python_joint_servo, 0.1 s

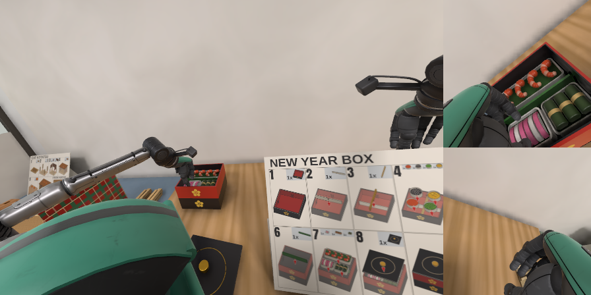R joints 120 -5 -93 49 81 -65 41, 657 135 237, 7 2 -100, 95 31 8, 18, tips 15 30 124, 20 63 125, 3 63 126, -13 63 122, -28 66 110. L joints 98 140 -84 127 71 -61 39, 257 599 111, 0 1 -100, -69 -72 -1, 16, tips 16 -26 124, 15 -71 126, 6 -43 66, -10 -41 60, -22 -40 54. Torso joints 187. Base. Head 57 17. Camera 141 79 448, 45 80 -39, 83 -54 -16
right.servo_j([2.088, -0.090, -1.628, 0.860, 1.416, -1.141, 0.712])
right.gripper.move(0.018)
right.move_thumb(0.015, 0.030, 0.124)
right.move_index(0.020, 0.063, 0.125)
right.move_middle(0.003, 0.063, 0.126)
right.move_ring(-0.013, 0.063, 0.122)
right.move_little(-0.028, 0.066, 0.110)
left.servo_j([1.706, 2.449, -1.465, 2.224, 1.244, -1.063, 0.685])
left.gripper.move(0.016)
left.move_thumb(0.016, -0.026, 0.124)
left.move_index(0.015, -0.071, 0.126)
left.move_middle(0.006, -0.043, 0.066)
left.move_ring(-0.010, -0.041, 0.060)
left.move_little(-0.022, -0.040, 0.054)
torso.move(0.187)
base.move(0.000, 0.000, 0.000)
head.move(1.001, 0.301)

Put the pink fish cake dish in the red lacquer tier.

right.servo_j([2.089, -0.089, -1.627, 0.861, 1.416, -1.142, 0.712])
right.move_thumb(0.015, 0.030, 0.125)
right.move_index(0.020, 0.064, 0.125)
left.servo_j([1.707, 2.447, -1.452, 2.221, 1.253, -1.074, 0.680])
left.gripper.move(0.018)
left.move_thumb(0.016, -0.025, 0.124)
left.move_index(0.015, -0.071, 0.125)
left.move_middle(0.006, -0.043, 0.070)
left.move_ring(-0.010, -0.041, 0.063)
left.move_little(-0.022, -0.040, 0.056)
head.move(1.000, 0.301)
